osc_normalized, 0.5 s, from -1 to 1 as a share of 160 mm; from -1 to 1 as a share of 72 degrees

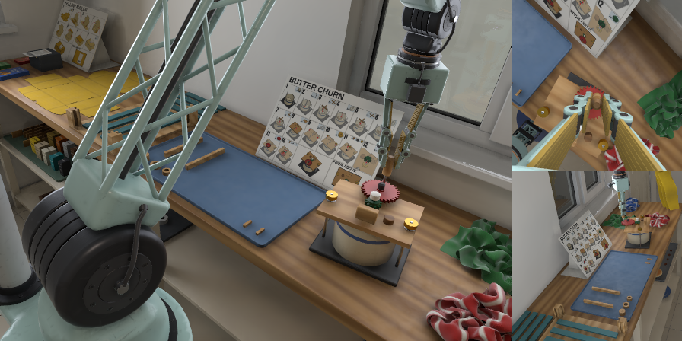R 753 -105 232, 0 0 -100, 57 -82 0, 20. Base. Camera -148 -395 716, 67 53 -53, 65 -76 7

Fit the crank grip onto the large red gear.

[-0.001, 0.000, -0.168, 0.000, 0.000, 0.000, 1.00, 0.000, 0.000, 0.000]
